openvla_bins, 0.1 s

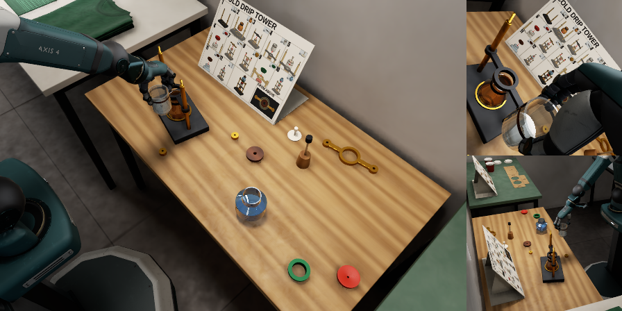R -208 -172 980, 1 57 82, 58 -67 46, 51, tips 16 14 125, 24 79 125, 6 80 125. Base. Camera 966, 0 -57 -82

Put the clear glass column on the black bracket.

127 115 138 128 125 124 97 128 128 128 128 128 128 128 128 128 128 128 128
